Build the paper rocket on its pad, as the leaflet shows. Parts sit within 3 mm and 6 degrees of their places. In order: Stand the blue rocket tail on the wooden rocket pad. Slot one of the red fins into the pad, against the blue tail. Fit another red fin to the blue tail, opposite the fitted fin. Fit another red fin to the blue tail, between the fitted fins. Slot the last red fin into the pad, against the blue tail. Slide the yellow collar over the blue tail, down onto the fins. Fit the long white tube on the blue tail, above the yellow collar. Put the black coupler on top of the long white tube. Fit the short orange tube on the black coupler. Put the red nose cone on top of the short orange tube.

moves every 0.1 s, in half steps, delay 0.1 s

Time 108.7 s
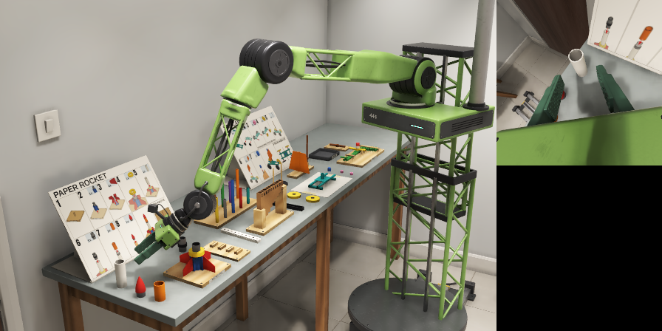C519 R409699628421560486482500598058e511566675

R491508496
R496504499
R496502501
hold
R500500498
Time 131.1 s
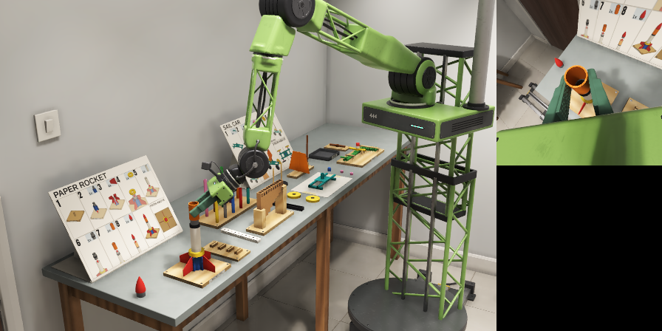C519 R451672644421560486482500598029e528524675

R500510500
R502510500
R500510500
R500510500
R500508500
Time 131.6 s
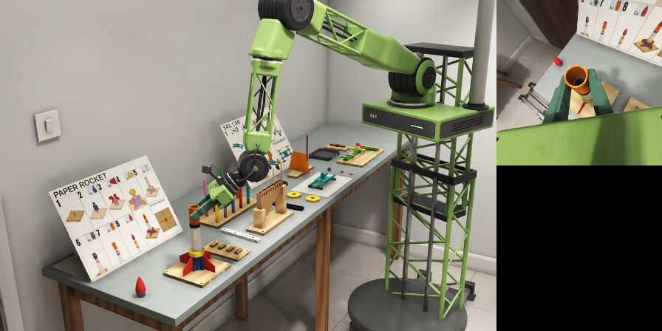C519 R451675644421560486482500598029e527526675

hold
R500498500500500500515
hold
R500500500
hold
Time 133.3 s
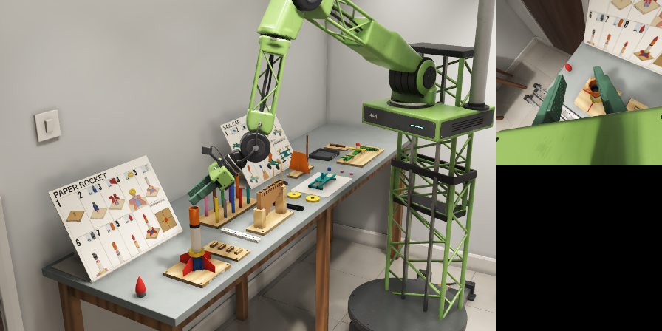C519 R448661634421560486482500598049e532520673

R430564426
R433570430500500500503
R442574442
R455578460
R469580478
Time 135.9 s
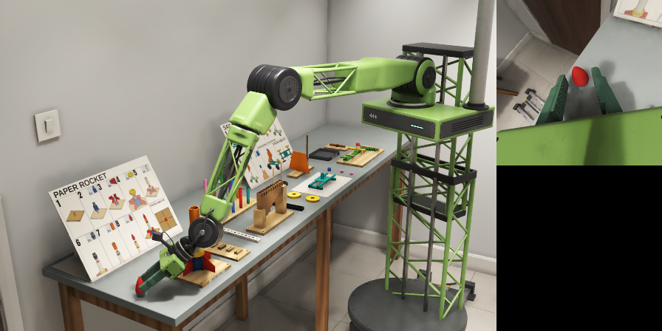C519 R415713611421560486482500598039e517582665

R489510498
R496504499
hold
hold
hold
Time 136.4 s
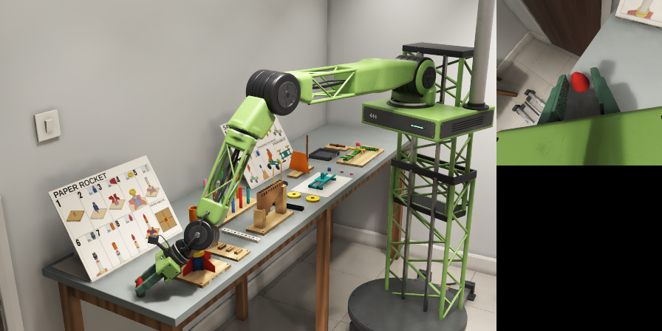C519 R413714611421560486482500598039e517584665

R500500500500500500486
hold
hold
hold
R500498500
R502488500500500500496
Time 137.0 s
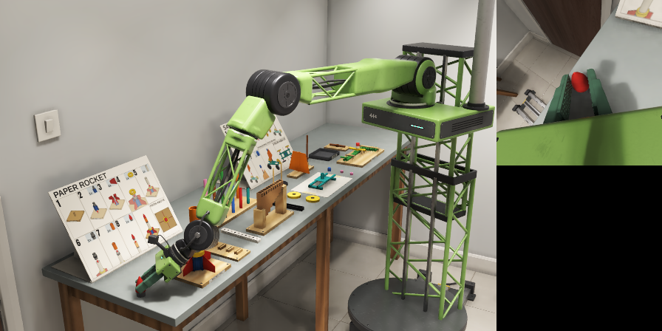C519 R413714611421560486482500598028e517584665

R506470501
R521442504
R540420508
R557402509
R566398514
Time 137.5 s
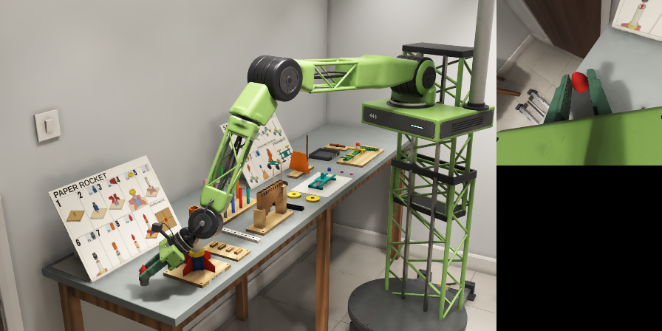C519 R420700612421559485482501598027e521564664

R569398519
R568400523
R566402536
R563406551
R558414566
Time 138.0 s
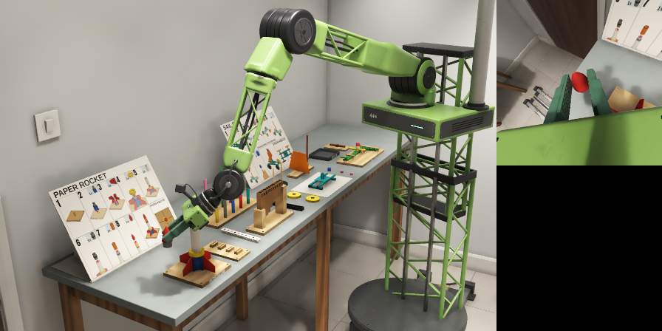C519 R438673619421559485482501598027e530531667

R552422579
R544434589
R536448591
R526484568
R515516544
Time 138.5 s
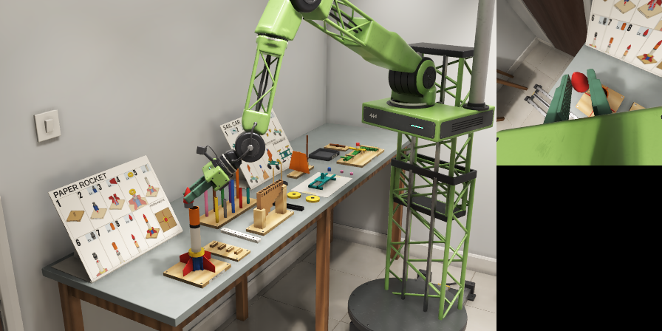C519 R450655640421560485482501598027e534510679

R504528520
R499520506
R500508500
R500504500
hold
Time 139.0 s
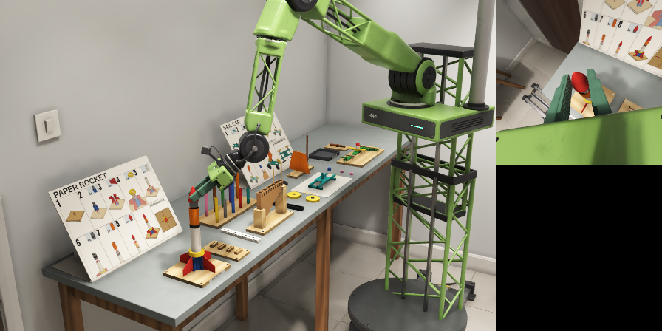C519 R451660644421560486482500598027e532513679

hold
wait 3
R500502500
R500504500
R500508500
R500510500
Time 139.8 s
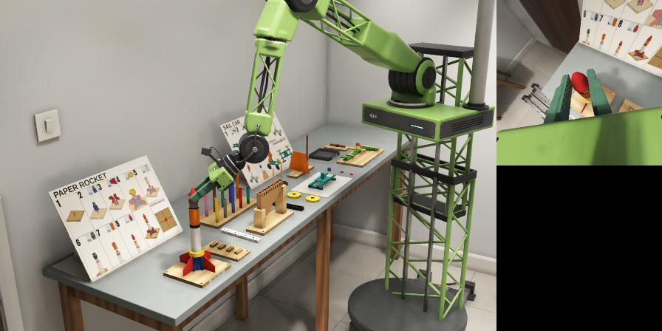C519 R451661644421560486482500598027e531514678

R500512500
R500510500
R500510500
R500510500
R500512498
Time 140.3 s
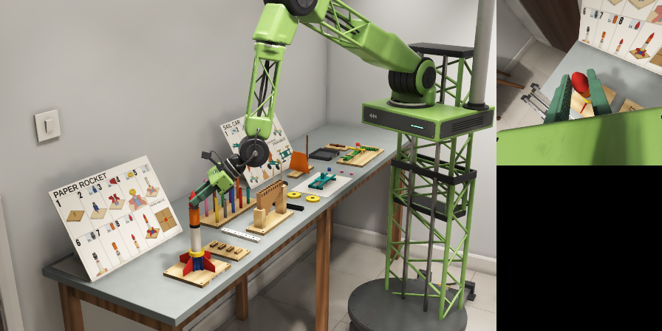C519 R451664644421560486482500598027e530516678

R500510498
R500508500
hold
R500500500500500500517
R500500500
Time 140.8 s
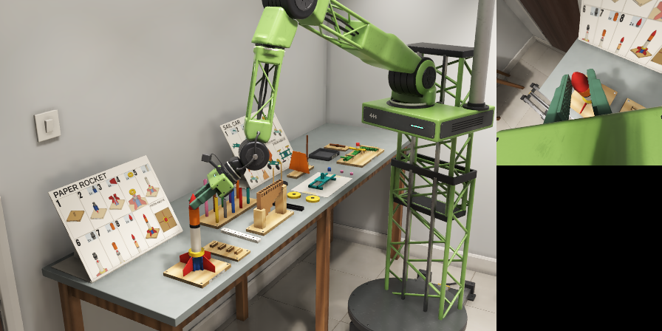C519 R451665644421560485482500598030e530518677

hold
hold
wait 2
R506496501
R515488503
R529474504
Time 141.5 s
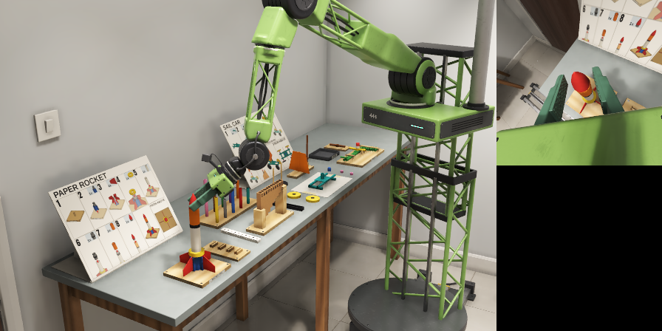C519 R453664644421560486482500598044e531516677

R542464508500500500510
R553452510
R555446512500500500518
R555442512
R553442510500500500505
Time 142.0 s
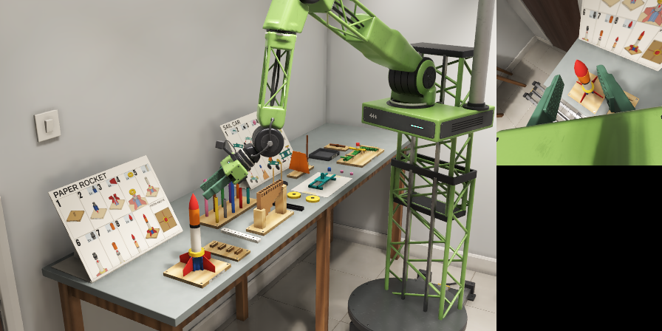C519 R465653647421560485482500598063e540502678

R544450508
R534460506
R521472504
R513484502
R506492501
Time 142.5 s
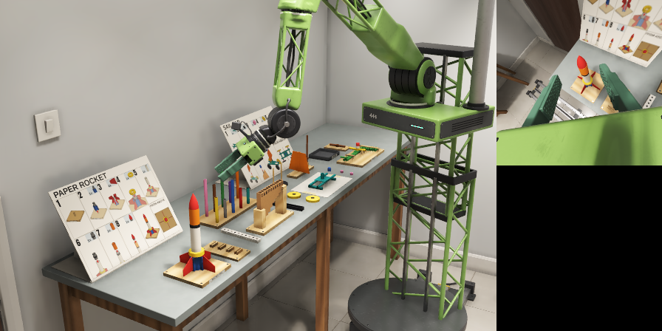C519 R475642648421559485482500598068e548492680

R502498500502500500503
R500500500500500500503
hold
hold
hold
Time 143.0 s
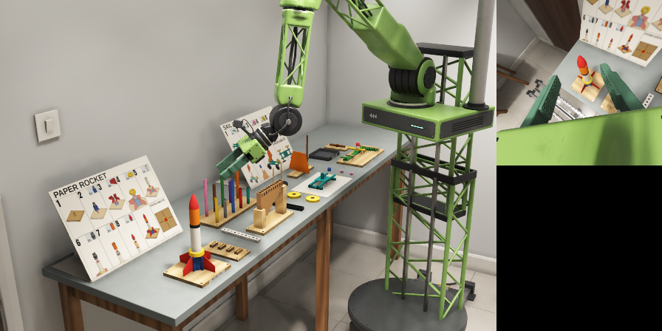C519 R475641648421560485482500598071e548492680

hold
hold
hold
hold
hold
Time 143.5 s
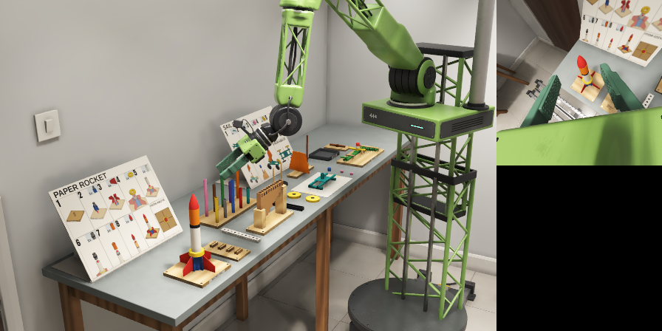C519 R475641648421560485482500598071e548492680

hold
hold
hold
hold
hold
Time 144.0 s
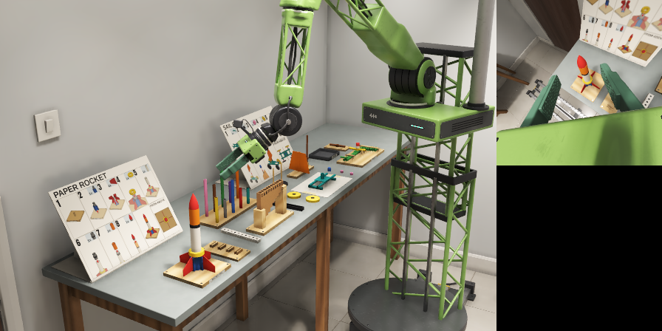C519 R475641648421560485482500598071e548492680

done
